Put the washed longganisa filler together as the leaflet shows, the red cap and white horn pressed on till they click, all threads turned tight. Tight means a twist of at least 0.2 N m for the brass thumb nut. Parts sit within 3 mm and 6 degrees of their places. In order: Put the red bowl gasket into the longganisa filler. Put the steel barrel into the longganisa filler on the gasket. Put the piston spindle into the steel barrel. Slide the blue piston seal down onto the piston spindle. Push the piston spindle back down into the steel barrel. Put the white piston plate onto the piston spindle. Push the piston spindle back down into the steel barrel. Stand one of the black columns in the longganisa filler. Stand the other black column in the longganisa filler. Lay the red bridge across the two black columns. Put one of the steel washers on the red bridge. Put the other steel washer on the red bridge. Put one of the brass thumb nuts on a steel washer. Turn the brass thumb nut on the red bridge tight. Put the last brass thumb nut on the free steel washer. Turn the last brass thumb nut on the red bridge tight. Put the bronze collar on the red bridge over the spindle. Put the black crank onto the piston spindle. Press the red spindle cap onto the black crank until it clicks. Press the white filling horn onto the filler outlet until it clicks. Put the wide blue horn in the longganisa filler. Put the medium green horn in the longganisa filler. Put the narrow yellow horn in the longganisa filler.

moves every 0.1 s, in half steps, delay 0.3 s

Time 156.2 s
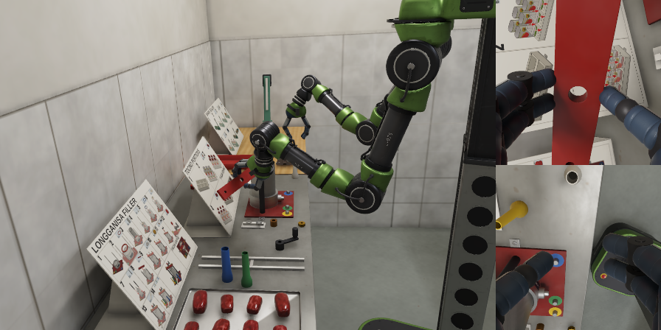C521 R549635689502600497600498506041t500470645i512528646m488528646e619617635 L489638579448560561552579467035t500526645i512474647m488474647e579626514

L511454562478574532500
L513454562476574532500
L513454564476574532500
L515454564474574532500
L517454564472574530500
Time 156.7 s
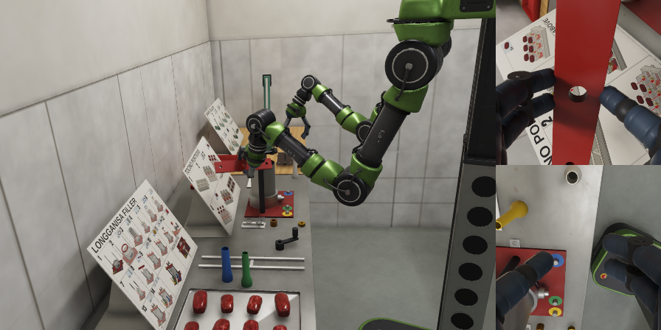C521 R549635689502600497600498506041t500470645i512528646m488528646e619617635 L491629592470560575508579440035t500526645i512474647m488474647e571623521

L519454564470574530500
L519454566470574530500t500485496i500513496m500514496
L521454566468574530500
L523456566468572528500
L527458566466572527500
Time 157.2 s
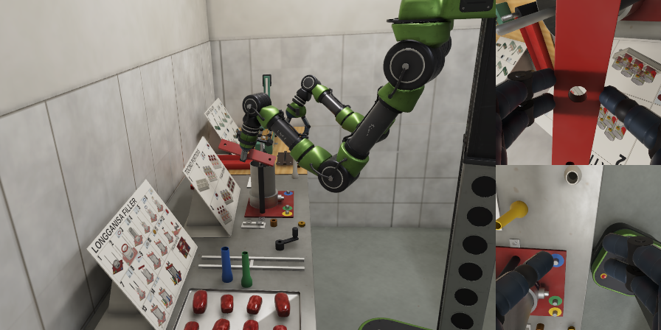C521 R549635689502600497600498506041t500470645i512528646m488528646e619617635 L494620607497571570455562435035t500526645i512474647m488474647e561614535

L529460566464572527500
L531462566462570527500
L533466567460570527500
L535470565460568527500
L535476563458568527500
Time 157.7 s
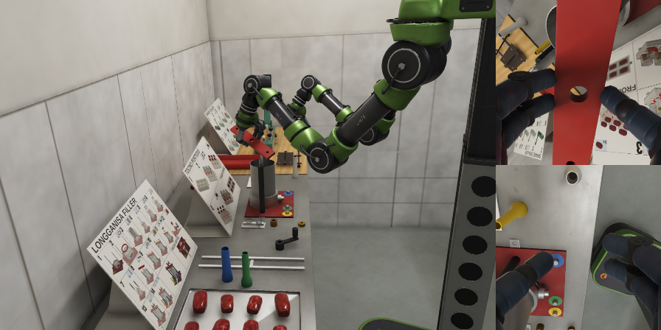C521 R549635689502600497600498506041t500470645i512528646m488528646e619617635 L498614619512585551421539453035t500526645i512475646m488475647e558606547

L533488555456566527500
L531500546456564527500
L524518530466550521500
L514532516478534516500
L506528504488518508500
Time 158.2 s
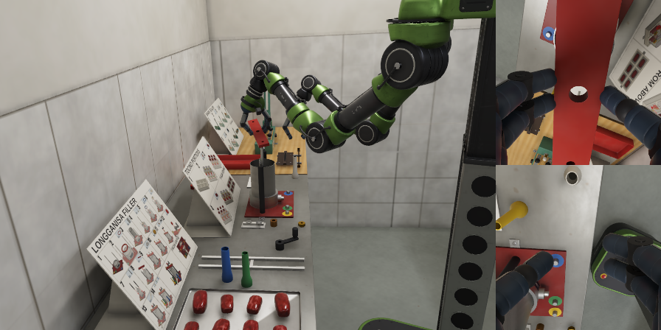C521 R549635689502600497600498506041t500470645i512528646m488528646e619617635 L505609632511598515401512492035t500526645i512475646m488475647e560594564

hold
hold
hold
hold
L504506496502500504500
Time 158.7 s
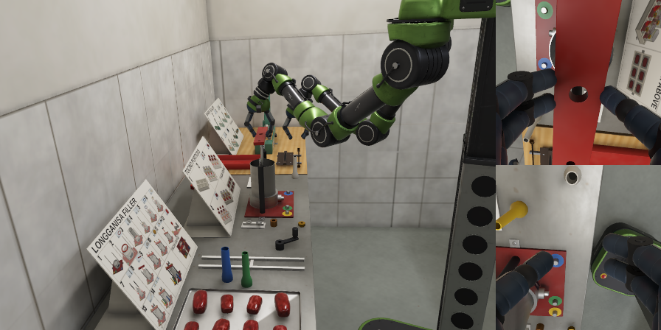C521 R549635689502600497600498506041t500470645i512528646m488528646e619617635 L507614635504600499401504511035t500526645i512475646m488475647e563594566

L504514496504498510500
L504522494
L504524494502498508500
L502524496
L502524498
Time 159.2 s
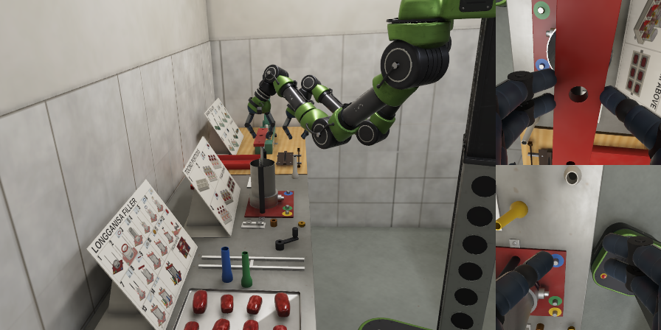C521 R549635689502600497600498506041t500470645i512528646m488528646e619617635 L507616635501600500401501511035t500526645i512475646m488475647e564595565

L502526498
L502528498
L502526496
L502524496
hold
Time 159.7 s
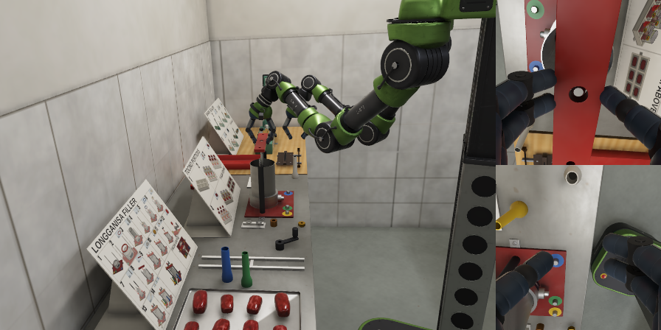C521 R549635689502600497600498506041t500470645i512528646m488528646e619617635 L508622635499600500401499510035t500526645i512475646m488475647e566599563

hold
hold
hold
L500504496500502498500
L500508496500502496500
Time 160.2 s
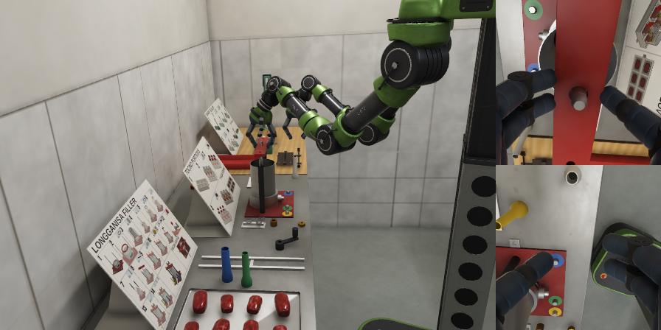C521 R549635689502600497600498506041t500470645i512528646m488528646e619617635 L508625635499600500401499510035t500526645i512475646m488475647e567600562

L500516496
L500518496
L502520496
L502520496
L502520498
L502520498
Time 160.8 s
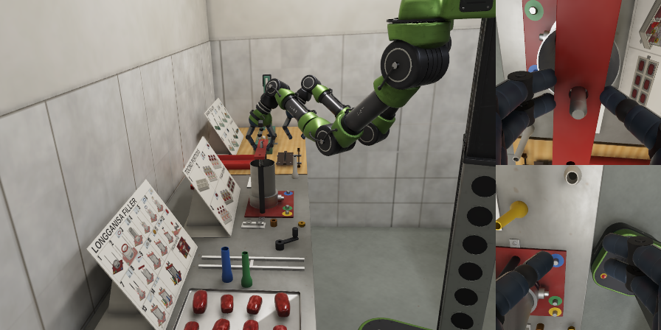C521 R549635689502600497600498506041t500470645i512528646m488528646e619617635 L508628635501600500401500511035t500526645i512475646m488475647e567600562

L500522498
L500522496
hold
L502506496
hold
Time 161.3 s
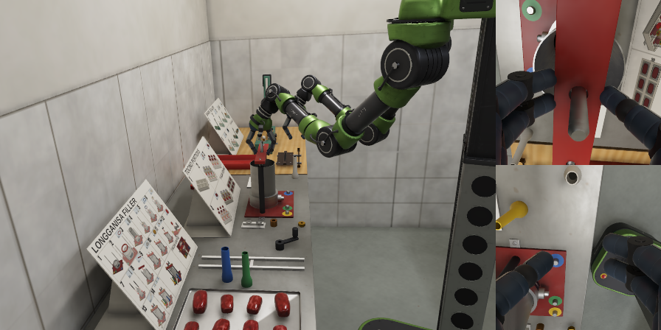C521 R549635689502600497600498506041t500470645i512528646m488528646e619617635 L508633635501600500401501511035t500526645i512475646m488475647e567601561

hold
hold
L500504498
L500512498
L500512498
hold
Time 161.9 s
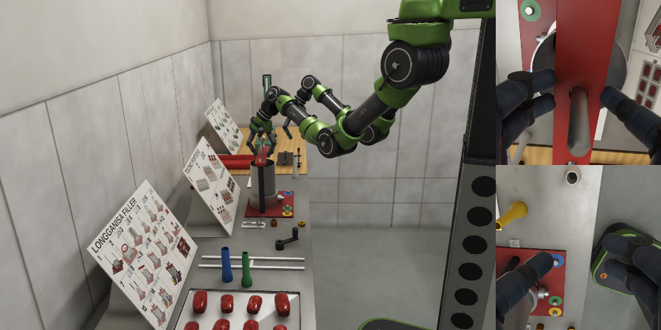C521 R549635689502600497600498506041t500470645i512528646m488528646e619617635 L508635635501600500401500511035t500526645i512475646m488475647e567602560

L502500496502500502500
L502500496
hold
L502500498500500500500
hold
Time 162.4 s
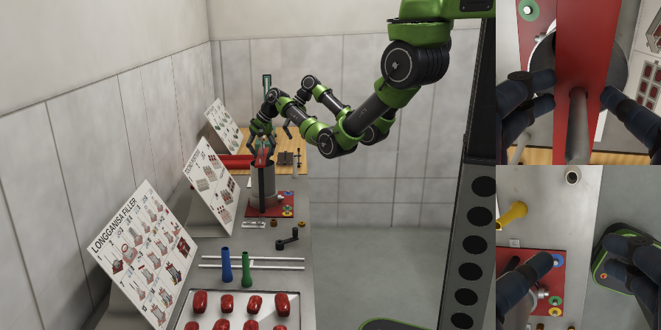C521 R549635689502600497600498506041t500470645i512528646m488528646e619617635 L508637635500600501401500511035t500526645i512475646m488475646e568602560

hold
L500502496t500488497i500509497m500510497
Lt500496499i500503499m500503499
Lt500501500i500499500m500499500
Lt500502500i500498500m500498500
Lt500503500i500497500m500497500
Lt500504500i500496500m500496500
Lt500506500i500495500m500495500
L502496498t500504500
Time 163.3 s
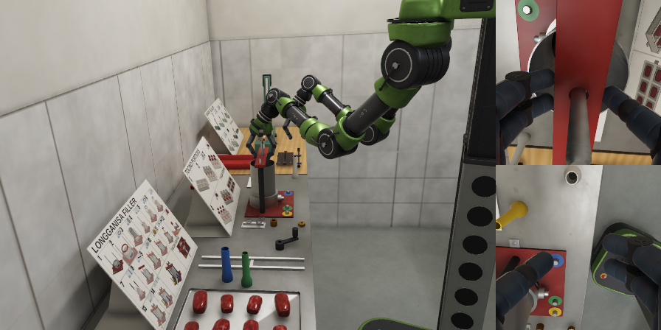C521 R549635689502600497600498506041t500470645i512528646m488528646e619617635 L508637635500600501401500511039t500529645i512472646m488472646e568602560

hold
hold
L502494498m500499500
L500476496
L500450496t500496500i500504500m500504500
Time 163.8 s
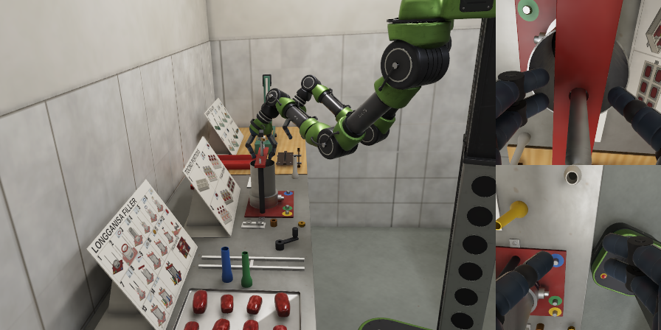C521 R549635689502600497600498506041t500470645i512528646m488528646e619617635 L508637635500600501401500511049t500534645i512468646m488468646e568602560

L500410494508492496500t500495500m500505500
L500380490514484492500t500495500i500504500
L496368482528468486500t500495500i500504500m500505500
L492372472538456481500t500495500i500504500m500505500
L491398460546444477500t500499500i500501500m500501500
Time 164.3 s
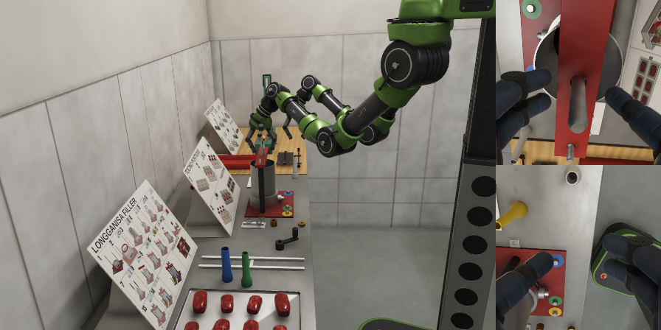C521 R549635689502600497600498506041t500470645i512528646m488528646e619617635 L508626635501600504400501508041t500530645i512471646m488471646e566600561

L491424454548440475500t500496499i500503500m500503500
L493454450550436473500t500499500m500501500
L493474448550434471500t500495499i500503500m500503500
L495492448548434471500t500491497i500506498m500507498
L497504448546432471500t500501500i500500501m500500501
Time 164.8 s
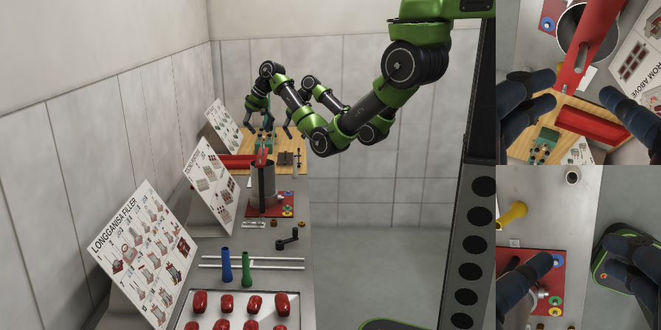C521 R549635689502600497600498506041t500470645i512528646m488528646e619617635 L506608630508595531403515479033t500525645i512474646m488475646e562600559

L499514450544432471500m500499500
L501518450542430469500t500506502i500498501
L501524452540430469500
L503528454541430467500
L503532454539430467500
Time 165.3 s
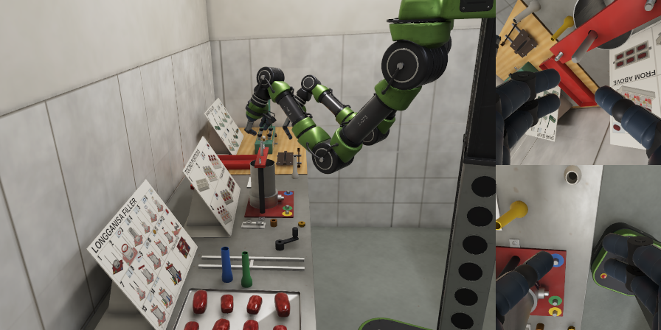C521 R549635689502600497600498506041t500470645i512528646m488528646e619617635 L505607621502578563426544449030t500524645i512476647m488477646e562609547

L505534456539428467500
L505536458537428467500
L507538460535428465500
L507540462533428464500
L507540462531426462500
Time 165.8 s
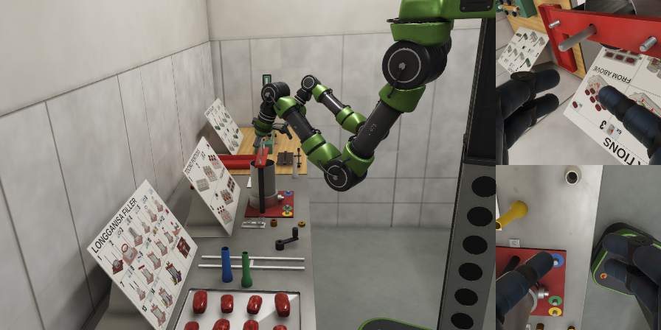C521 R549635689502600497600498506041t500470645i512528646m488528646e619617635 L505612613483560578468572438032t500525645i512476646m488477646e569618534

L507542464529426462500
L507542466529426462500
L506542468527426462500
L506542468527426460500
L506544470525426458500
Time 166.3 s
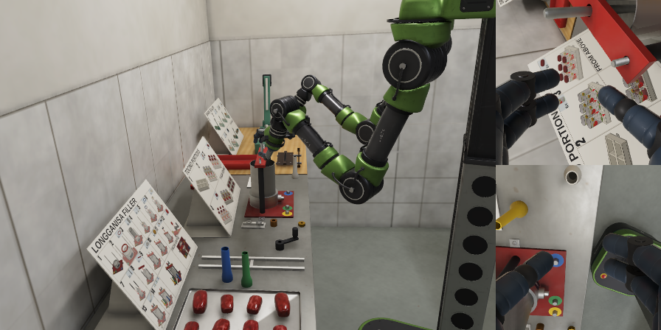C521 R549635689502600497600498506041t500470645i512528646m488528646e619617635 L505620606457550575516586452032t500525645i512476646m488477646e578624524

L506544472523426458500
L504546474521426456500
L502546474521426456500
L502546476521428456500
L500548476519428454500
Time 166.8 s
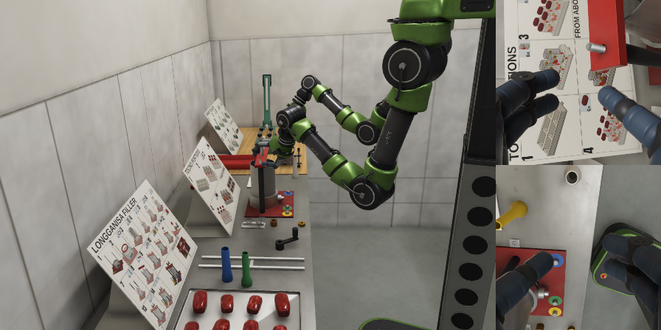C521 R549635689502600497600498506041t500470645i512528646m488528646e619617635 L506629600437553556556582485032t500525645i512476646m488477646e585627519

L500550478517428454500
L496550478515428452500
L494552480515428450500
L494554480515430450500
L492556482513430448500
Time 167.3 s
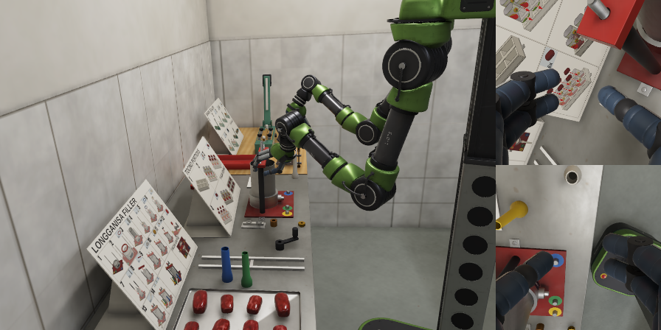C521 R549635689502600497600498506041t500470645i512528646m488528646e619617635 L506639596433568531575560528032t500525645i512476646m488477646e586627518

L492560482511430448500
L488562482511432446500
L486568484511432446500
L486572484509434446500
L484576486509434444500
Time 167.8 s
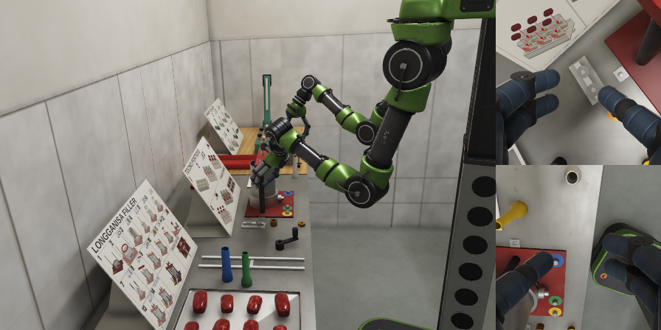C521 R549635689502600497600498506041t500470645i512528646m488528646e619617635 L504652592454588507565528571032t500525645i512476646m488477646e580625521

L486580488507438446500
L486582490507442450500
L492578492505456460500
L494568494504470474500
L498546496502484486500
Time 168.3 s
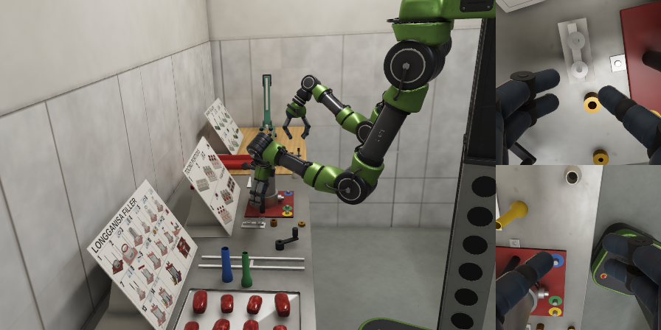C521 R549635689502600497600498506041t500470645i512528646m488528646e619617635 L502666589485599499537506593032t500525645i512476646m488477646e574623523

L500524498
hold
hold
hold
L500512498
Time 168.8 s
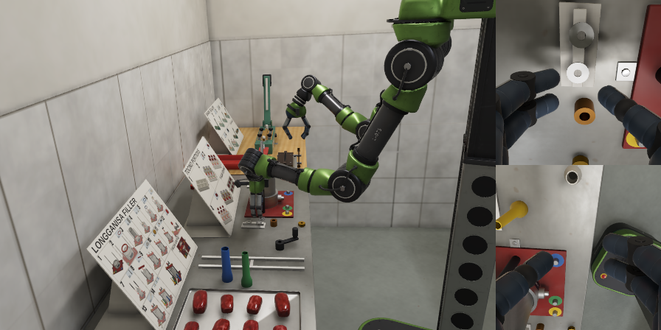C521 R549635689502600497600498506041t500470645i512528646m488528646e619617635 L501677589501600500520500598032t500525645i512476646m488477646e570622524

L500526498502500502500
L500540498
L502546498
L502542498
L502534500
L502522500
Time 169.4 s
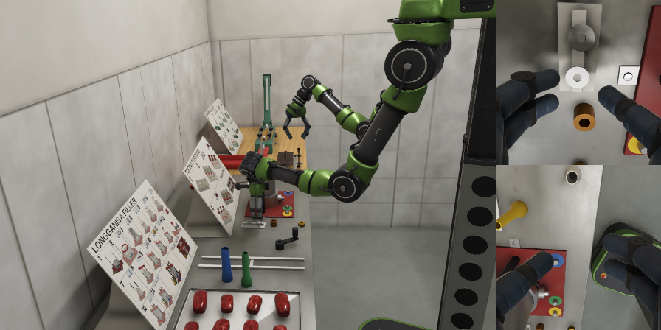C521 R549635689502600497600498506041t500470645i512528646m488528646e619617635 L501681589500600500520500598032t500525645i512476646m488477646e570622523

hold
hold
L500500498t500496500i500504500m500503500
Lt500495500i500505500m500504500
hold
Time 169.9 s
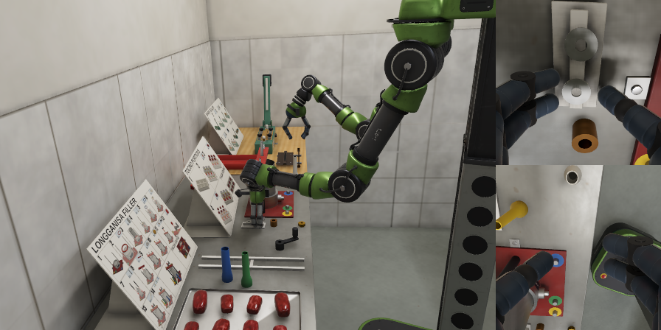C521 R549635689502600497600498506041t500470645i512528646m488528646e619617635 L501687589500600500520500598032t500525645i512476646m488477646e570622524

Lt500495500i500505500m500504500
Lt500495500i500505500m500504500
Lm500504500
Lt500499500i500501500m500500501
Lm500499500
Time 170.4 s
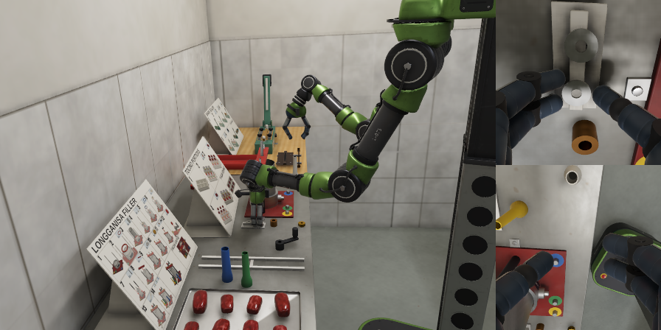C521 R549635689502600497600498506041t500470645i512528646m488528646e619617635 L501687589500600501520499598022t500520645i512481646m488480646e570622524

L502498498
L502490498t500498499i500502499m500501499
L502482498
L502474498
L502472498m500501500
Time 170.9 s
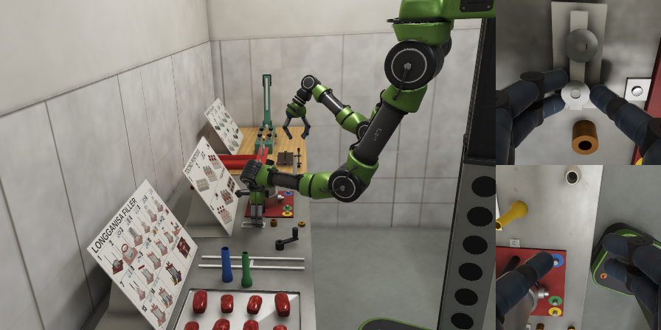C521 R549635689502600497600498506041t500470645i512528646m488528646e619617635 L501687589500600501520499598019t500518646i512483647m488482646e570622524

L502478498
hold
hold
hold
L500498498
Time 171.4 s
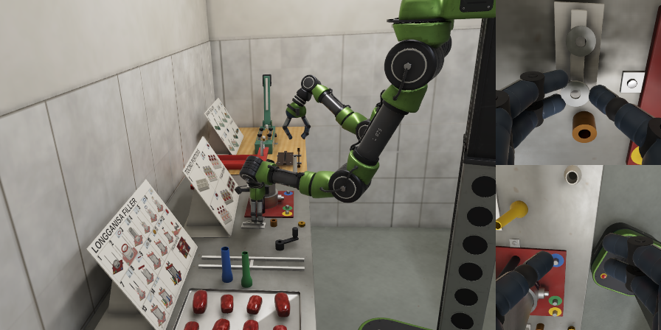C521 R549635689502600497600498506041t500470645i512528646m488528646e619617635 L501683589500600501520499598018t500517645i512483647m488482646e570622523

hold
L502496498
L514482494
L528460492
L548426493
L562396499498502500500
L564372509498504500500
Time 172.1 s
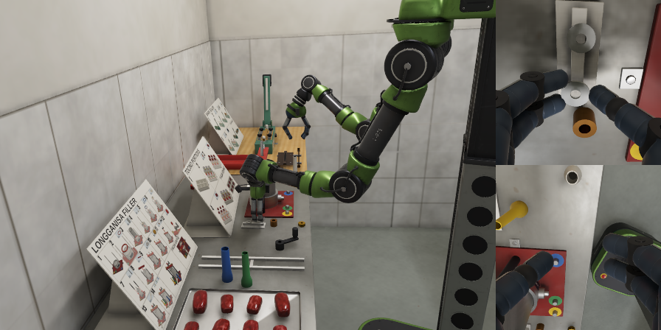C521 R549635689502600497600498506041t500470645i512528646m488528646e619617635 L502681589500600501520499598018t500517645i512483647m488482646e570622523

L560360523
L547352539498506498500
L533350553496508498500
L511352564496508498500
L493358572496508498500
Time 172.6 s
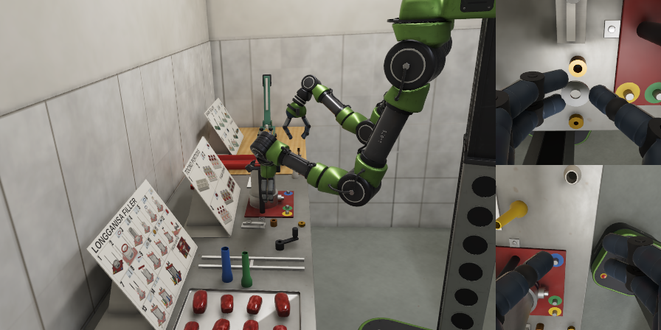C521 R549635689502600497600498506041t500470645i512528646m488528646e619617635 L514657591499600500522500597018t500517645i512483647m488482646e576624522

L473370578496508498500
L459384577
L451406571498504498500
L451432559500502498500
L461472539
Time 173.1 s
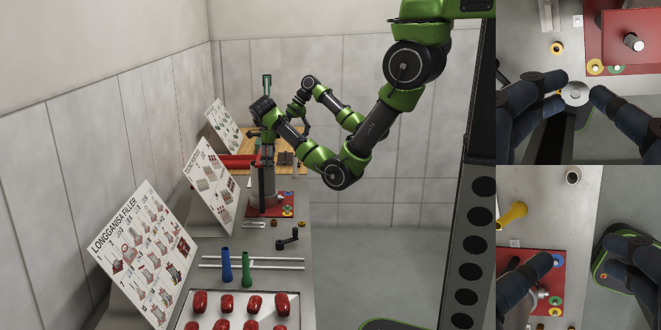C521 R549635689502600497600498506041t500470645i512528646m488528646e619617635 L513632604500600498527502596018t500517645i512483647m488482646e567617534

L478506522
L490520506
L496514500
hold
hold
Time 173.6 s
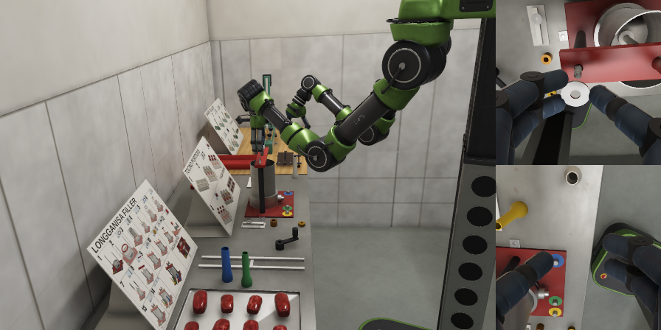C521 R549635689502600497600498506041t500470645i512528646m488528646e619617635 L505624614502600497529503596018t500517645i512483647m488482646e556606545

hold
L502510498
L504520496
L504528496
L502530496
L502526496
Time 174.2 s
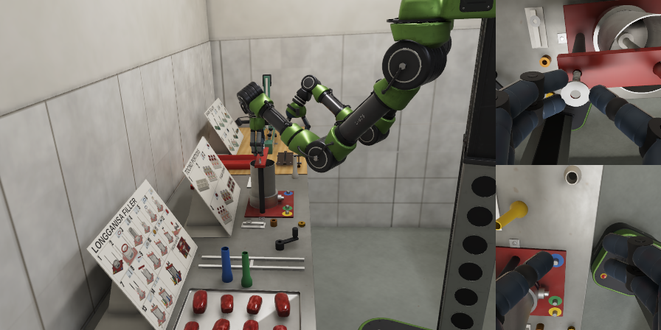C521 R549635689502600497600498506041t500470645i512528646m488528646e619617635 L505625614501600497529502596018t500517645i512483647m488482646e556606545

L502524498
L502522498502500502500
L502520498
L502514496
hold
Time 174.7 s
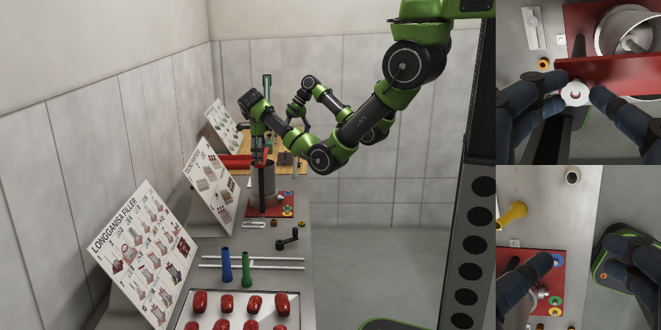C521 R549635689502600497600498506041t500470645i512528646m488528646e619617635 L505631614501600497529503596018t500517645i512483647m488482646e558608544

hold
Lt500499500
Li500501500
Lt500501500i500499500m500499500
Lt500502500i500498500m500497500
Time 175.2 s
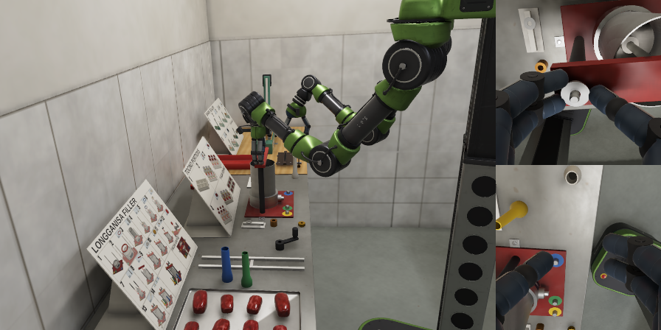C521 R549635689502600497600498506041t500470645i512528646m488528646e619617635 L505633614500600498529502596018t500517645i512483647m488482646e559609543

Lt500504500i500496500m500496500
Lt500505500i500496500m500495500
Lt500505500i500496500m500498500
Lt500505501i500496500m500499500
Lt500504501
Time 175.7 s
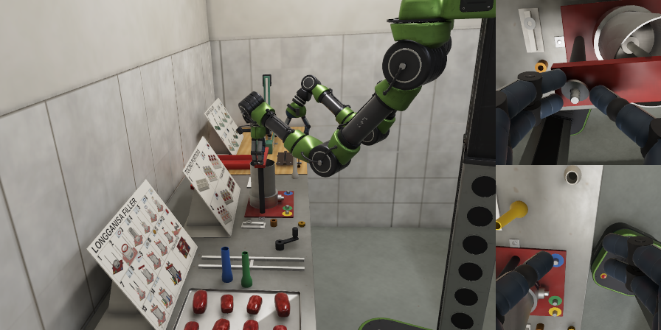C521 R549635689502600497600498506041t500470645i512528646m488528646e619617635 L505634614500600498529502596021t500519645i512481647m488480646e559609543

Lt500504501i500497500
Li500499500
Li500501500
hold
Lt500503501
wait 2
L500480498
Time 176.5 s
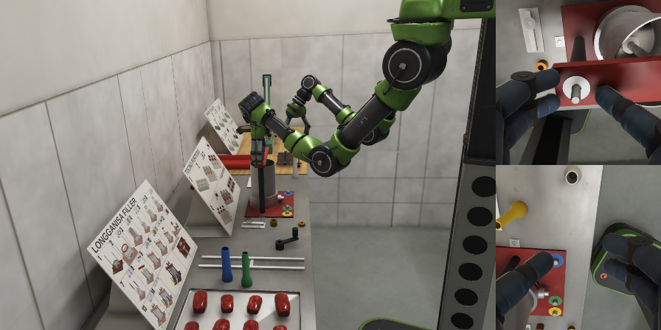C521 R549635689502600497600498506041t500470645i512528646m488528646e619617635 L505634614500600498529502596028t500523645i512477646m488478646e559609543

L498458496t500505501i500499500m500499500
L486442476500496500500t500503501
L471444448502490500500t500501500
L451476413502482500500t500498500i500499500m500499500
L438520391502480500500
L442574393502480500500
